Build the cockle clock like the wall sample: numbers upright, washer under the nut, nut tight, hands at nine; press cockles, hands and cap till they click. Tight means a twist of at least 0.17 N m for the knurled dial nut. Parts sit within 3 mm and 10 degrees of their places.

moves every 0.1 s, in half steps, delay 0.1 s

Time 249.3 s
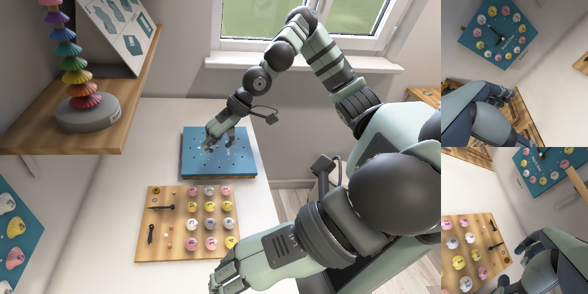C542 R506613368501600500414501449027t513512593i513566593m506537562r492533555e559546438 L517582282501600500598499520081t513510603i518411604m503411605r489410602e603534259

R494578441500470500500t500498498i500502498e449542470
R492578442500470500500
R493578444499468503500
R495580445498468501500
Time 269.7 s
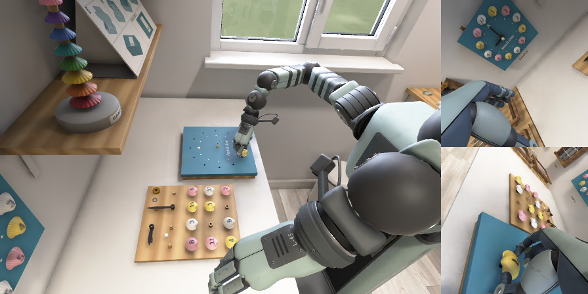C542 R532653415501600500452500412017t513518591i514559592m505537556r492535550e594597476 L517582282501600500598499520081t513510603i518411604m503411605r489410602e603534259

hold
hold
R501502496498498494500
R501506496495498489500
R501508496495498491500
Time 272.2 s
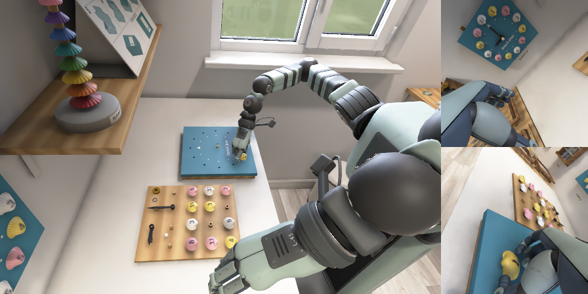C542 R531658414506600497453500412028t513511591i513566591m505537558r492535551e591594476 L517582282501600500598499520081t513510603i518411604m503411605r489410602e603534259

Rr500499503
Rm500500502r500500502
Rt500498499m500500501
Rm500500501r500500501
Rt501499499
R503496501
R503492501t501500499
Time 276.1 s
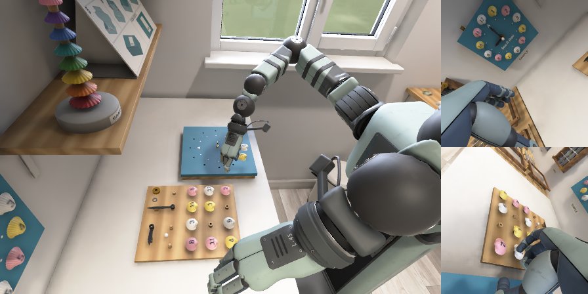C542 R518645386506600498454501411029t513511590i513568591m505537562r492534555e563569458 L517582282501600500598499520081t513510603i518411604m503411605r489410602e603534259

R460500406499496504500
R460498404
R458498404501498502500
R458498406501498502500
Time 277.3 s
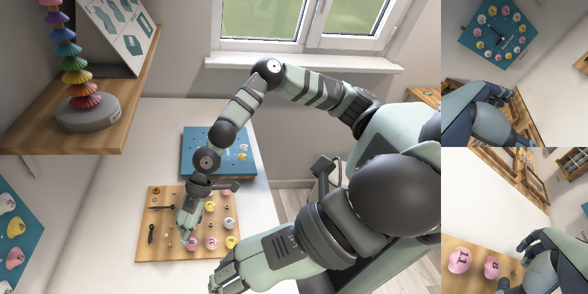C542 R492650330501600500458501409029t513511590i513568591m505537562r492534555e537572404 L517582281501600500598499520081t513510603i518411604m503411605r489410602e603534259

R498522501499496503500
R501510504501498502500
hold
hold
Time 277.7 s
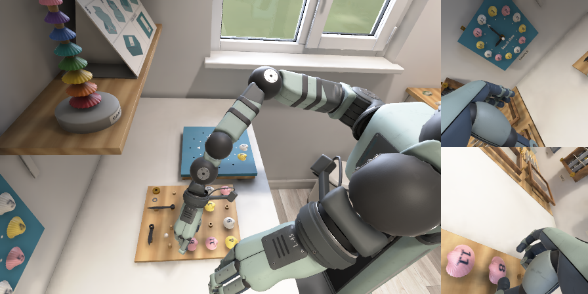C542 R491655330500600500460500408029t513511590i513568591m505537562r492534555e537574403 L517582282501600500598499520081t513510603i518411604m503411605r489410602e603534259

hold
hold
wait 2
R501510504
R502522506498500501500
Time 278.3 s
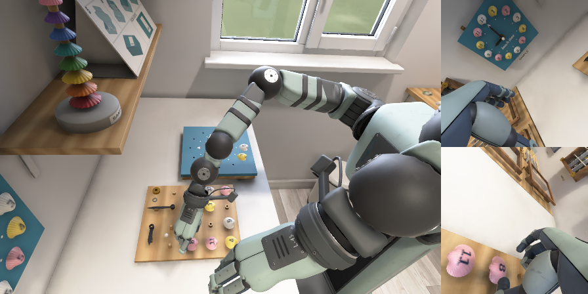C542 R491655330500600500460500408029t513511590i513568591m505537562r492534555e537575403 L517582281501600500598499520081t513510603i518411604m503411605r489410602e603534259

R502530506
R501528504
R503520501
R503512501
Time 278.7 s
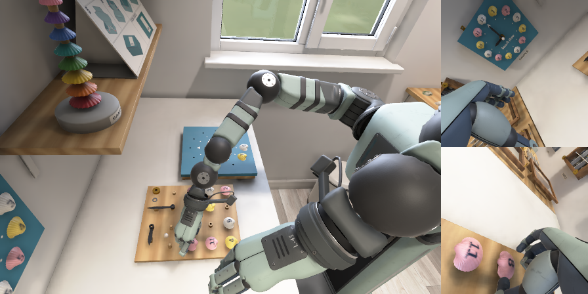C542 R491661330500600500460500408029t513511590i513568591m505537562r492534555e536578403 L517582281501600500598499520081t513510603i518411604m503411605r489410602e603534259

R503506501
hold
hold
hold
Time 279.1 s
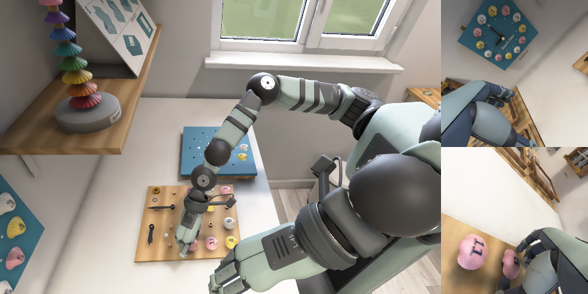C542 R491662330500600500460500408029t513511590i513568591m505537562r492534555e536579403 L517582281501600500598499520081t513510603i518411604m503411605r489410602e603534259

Rt500503500i500497500
Rt500505500i500495500
hold
Rt501504500i501495500
Ri501495500
Ri501495500
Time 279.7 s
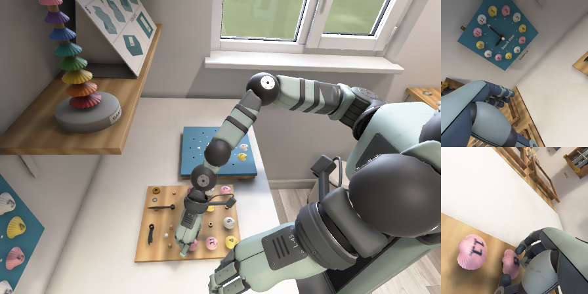C542 R491662330500600500460500408021t513516591i514562591m505537562r492534555e536579403 L517582281501600500598499520081t513510603i518411604m503411605r489410602e603534259

Rt500498500i500499500
Rt499500499i500498499m500500499r500500499
Rt499502499i500497498m500500497r500500498
Rt500503500i501495499
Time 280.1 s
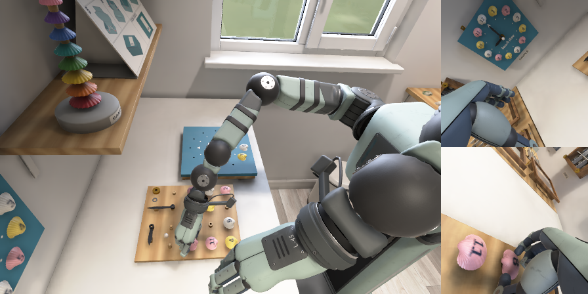C542 R491662330500600500460500408020t513516590i514560591m505537562r492534555e536579403 L517582281501600500598499520081t513510603i518411604m503411605r489410602e603534259

R503498501t501503500m500500497r500500498
R503496501t501503500m500500497r500500498
R503494501t500504499i500495499r500500498
R503490501t500504499r500501498
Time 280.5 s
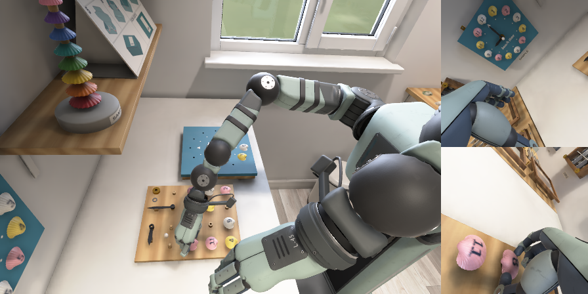C542 R491662330500600500460500408018t514517591i514559591m505537558r492534552e536578403 L517582281501600500598499520081t513510603i518411604m503411605r489410602e603534259

R503482501
R503472501
R504456505
R505438509
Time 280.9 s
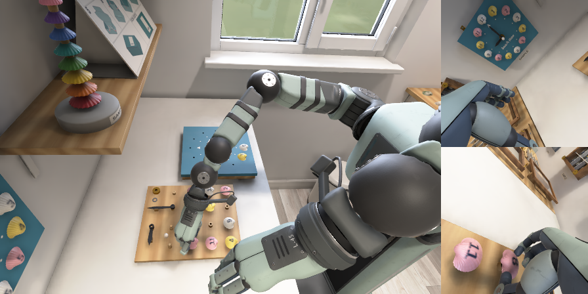C542 R491657330500600500460500408017t514518591i514559592m505537557r492535551e537574404 L517582281501600500598499520081t513510603i518411604m503411605r489410602e603534259

R513438529500502500500
R527452561e514466565
R537472585500502500500e517478587
R540488594500502500500
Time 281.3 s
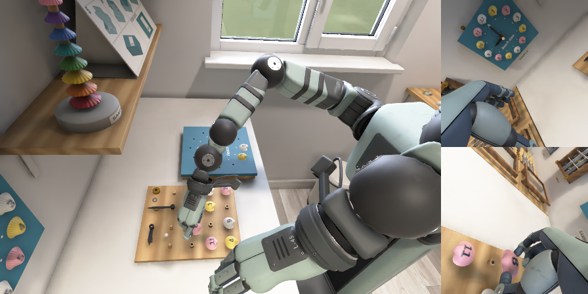C542 R495646339500600500459500409017t514518591i514559592m505537557r492535551e540567417 L517582281501600500598499520081t513510603i518411604m503411605r489410602e603534259

R540498596500504500500
R540500596
R540498596502502499500
R542498594502502499500
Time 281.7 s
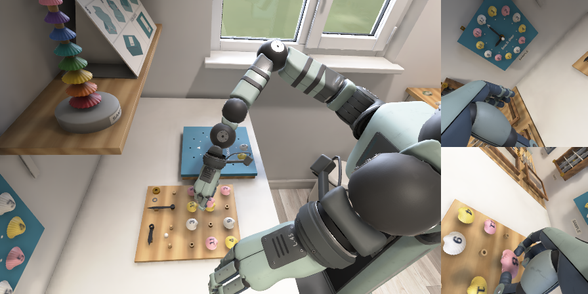C542 R503645359499600499457499410017t514518591i514559592m505537557r492535551e548565437 L517582282501600500598499520081t513510603i518411604m503411605r489410602e603534259

R542500596e552512586
R540500596500502500500
R540500596500504500500
R540498596
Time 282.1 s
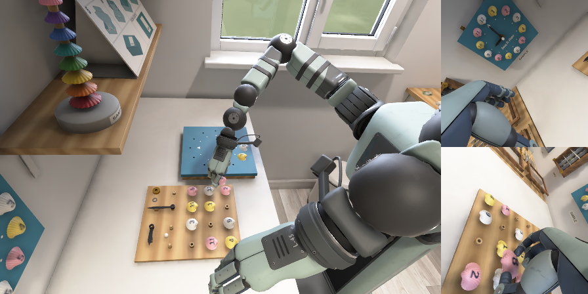C542 R512645379499600500455499411017t514518591i514559592m505537557r492535551e561568456 L517582282501600500598499520081t513510603i518411604m503411605r489410602e603534259

R540500594502504499500
R542502594
R535514579
R525530553499502498500
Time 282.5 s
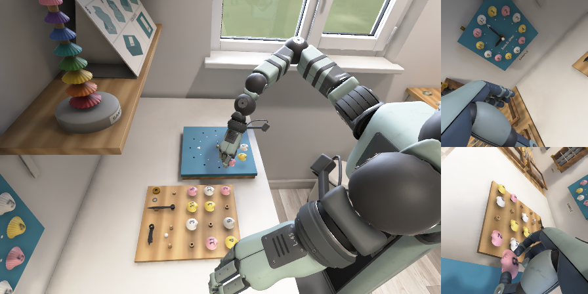C542 R520646399499600500453499412017t514518591i514559592m505537557r492535551e577578470 L517582282501600500598499520081t513510603i518411604m503411605r489410602e603534259

R513536527501504497500
R505528509502504499500
R502514499
hold
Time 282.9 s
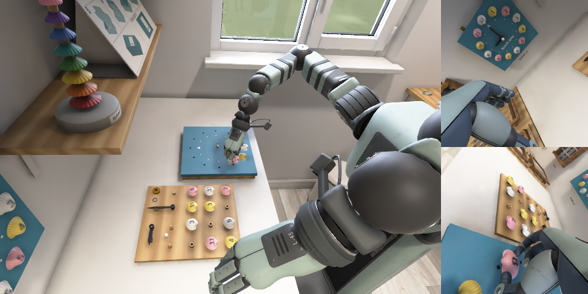C542 R523653404500600500451500413017t514518591i514559592m505537557r492535551e580581471 L517582282501600500598499520081t513510603i518411604m503411605r489410602e603534259

hold
R502498499
hold
hold
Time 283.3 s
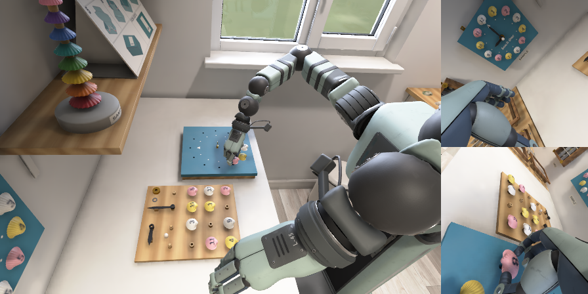C542 R523653404500600500451500413017t514518591i514559592m505537557r492535551e580581471 L517582282501600500598499520081t513510603i518411604m503411605r489410602e603534259

hold
hold
R502502499500494500500
R499506498500490500500
R499508498
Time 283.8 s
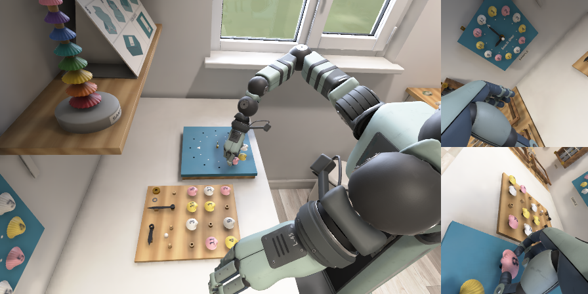C542 R522654404500600500454500411017t514518591i514559592m505537557r492535551e579581471 L517582282501600500598499520081t513510603i518411604m503411605r489410602e603534259

R501506497
R502506499
R502508499
R502510499500498500500
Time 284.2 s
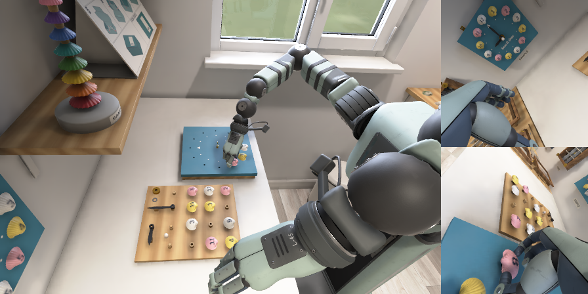C542 R522656404500600500455500411017t514518591i514559592m505537557r492535551e578581470 L517582282501600500598499520081t513510603i518411604m503411605r489410602e603534259

R502512499
R502514499
R502510499
hold
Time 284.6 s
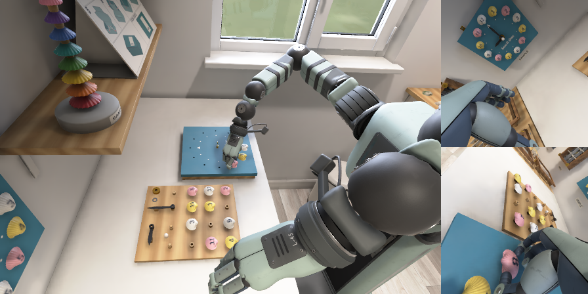C542 R522658404500600500456500410017t514518591i514559592m505537557r492535551e577581470 L517582282501600500598499520081t513510603i518411604m503411605r489410602e603534259

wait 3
Rt500502499i501497499
Rt500501500i500499500
Rt500499500i500501500
hold
Rt500498500i500501500
Rt500498500i500502500
Rt499494500i499507500
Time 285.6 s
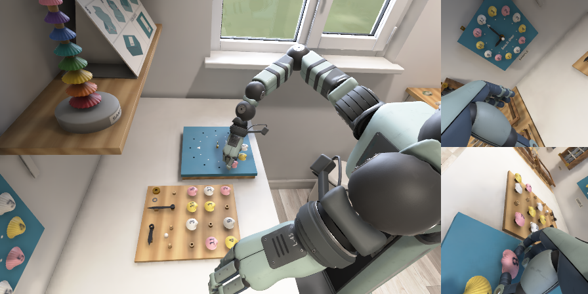C542 R522658404500600500456500410019t514516591i514560591m505537557r492535551e577581470 L517582282501600500598499520081t513510603i518411604m503411605r489410602e603534259

Rt498493500i498511500m500500503r500499502
Ri498511500m500500504r500499504
Rt500496500i499508500m500500504
Rr500500503
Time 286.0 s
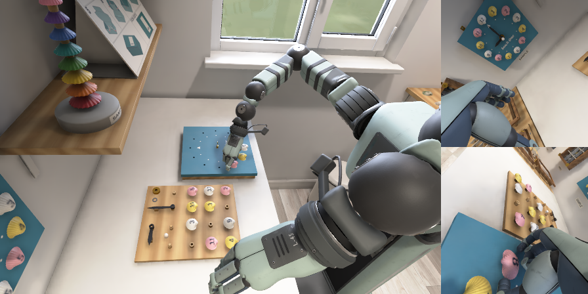C542 R522658404500600500456500410031t512510591i513571591m505537561r492534554e577581470 L517582282501600500598499520081t513510603i518411604m503411605r489410602e603534259

Rt501499500i500501500m500500502
Rt501502500i501496500m500500501
R502500499t501505500i501492500m500500499r500500498
R502496499t501507499i501491499m500500497
R502492499t501506499i501493499r500500497
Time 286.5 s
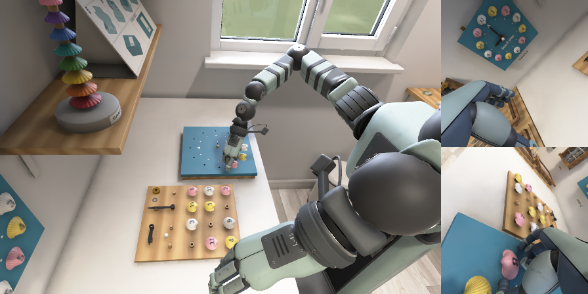C542 R522658404500600500456500410027t513512591i513567591m505537561r492534554e577580470 L517582282501600500598499520081t513510603i518411604m503411605r489410602e603534259

R502488499t500497500i499503501m500500502r500500502
R502482499i499505501
R501480496
R500482487
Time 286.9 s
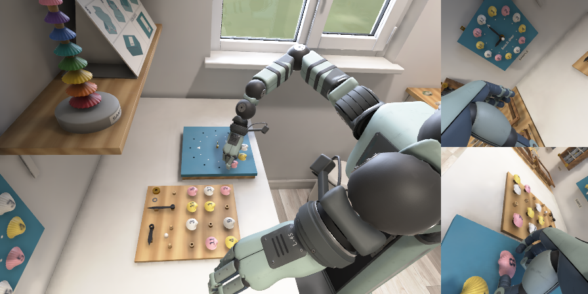C542 R522656404500600500456500410027t513512591i513567591m505537562r492534555e578580470 L517582282501600500598499520081t513510603i518411604m503411605r489410602e603534259

R496486480
R494492473
R494496475
R497500482
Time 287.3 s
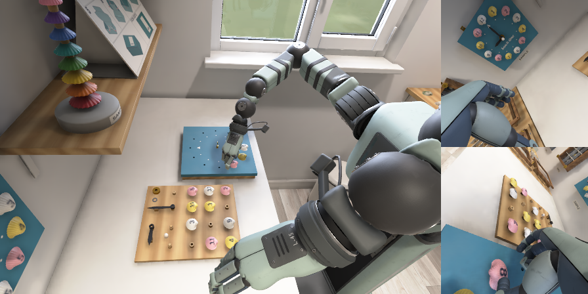C542 R521653400500600500456500410029t513511591i513568591m505537563r492534556e574577468 L517582282501600500598499520081t513510603i518411604m503411605r489410602e603534259

R500504492
R501506497
R504512501
R508520504
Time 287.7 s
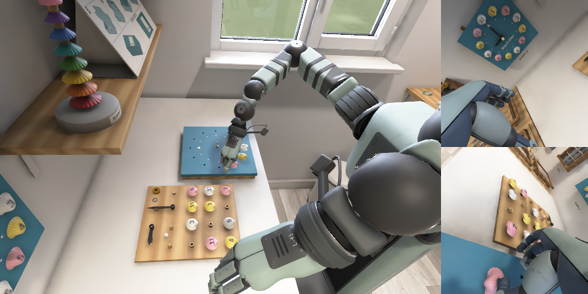C542 R520655398500600500456500410029t513511591i513568591m505537563r492534556e572576467 L517582282501600500598499520081t513510603i518411604m503411605r489410602e603534259

R510526505
R511534507
R509536508e502520506
Rt502498501
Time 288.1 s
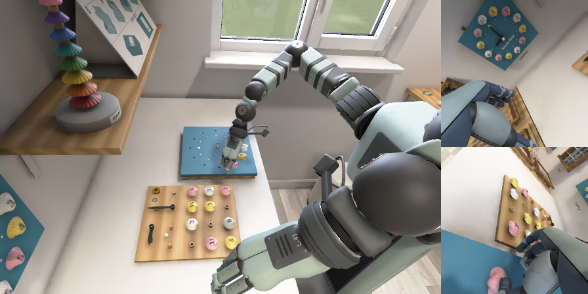C542 R521655399499600501456500410027t511512590i513568591m505537563r492534556e572577467 L518582281500600500598500520081t513510603i518411604m503411605r489410602e602534259

Rt503497501
hold
Rt503496501
R506524505t503496502
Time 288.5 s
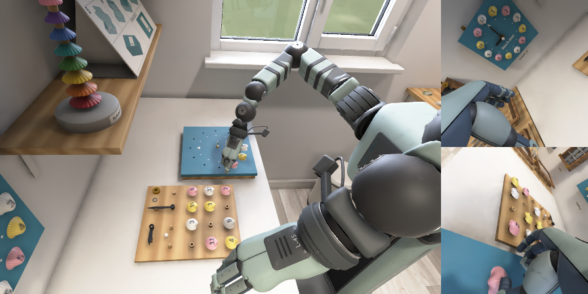C542 R521655399499600501456501410027t511512590i513568591m505537563r492534556e572577467 L518582281501600500598499520081t513510603i518411604m503411605r489410602e602534259

R500504500t504496502
R497484499t504496501
R499468498t503496501
R505454482t500499500
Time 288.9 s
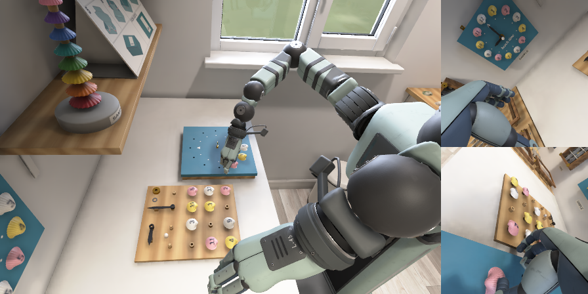C542 R520654398501600501456501410031t515509591i513568591m505537563r492534556e573576467 L517583282501600500598499520081t513510603i518411604m503411605r489410602e602534259

R505452456t498502499
R501464429
R495482409500498500500
R494496401
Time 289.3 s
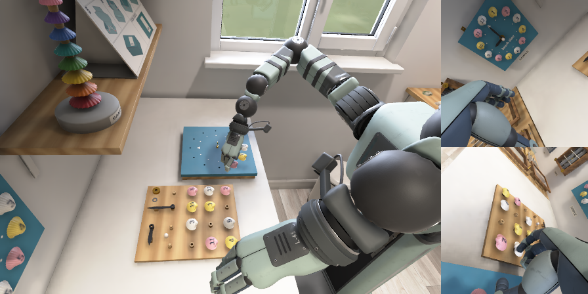C542 R520645388500600500456500410030t514510591i513568591m505537563r492534556e565569460 L518582282501600500598499520081t513510603i518411604m503411605r489410602e603534259

R496500401
R498500400498498501500
R499498402e444486421
R499502402e447494416
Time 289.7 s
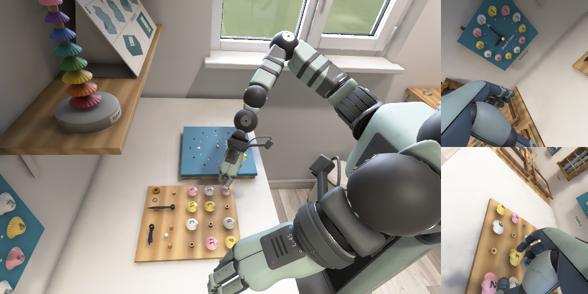C542 R518645367501600500457500410029t513510591i513568591m505537563r492534556e552563443 L517582282501600500598499520081t513510603i518411604m503411605r489410602e603534259

R497508403500498500500e450500413
R497522421
R500536452499498503500
R502540480499498503500
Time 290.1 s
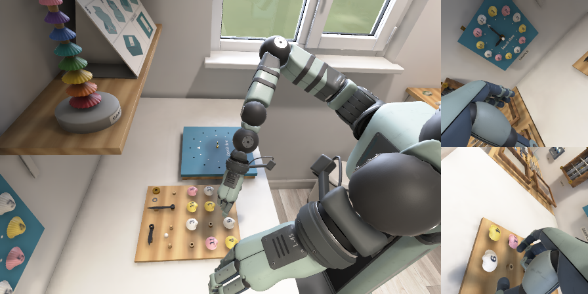C542 R517650348500600500459500409029t513510591i513568591m505537563r492534556e544565428 L517582281501600500598499520081t513510603i518411604m503411605r489410602e603534259

R501530497
R501514502
R501504502
hold
